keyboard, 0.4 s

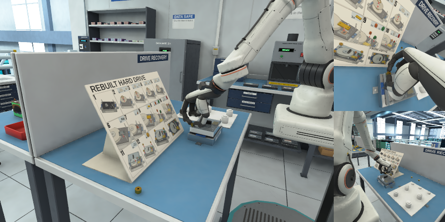R 125 315 784, -3 100 2, -53 -3 85, 0, tips 23 50 155, 32 81 157, 9 61 93, -14 58 84, -30 57 75. Base. Camera 369, 1 31 95, 100 -4 0

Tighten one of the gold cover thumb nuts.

> d2 f1 s3 e46 thumb 1 1 0 middle 0 2 -4 ring -1 1 -3 little -1 1 -2
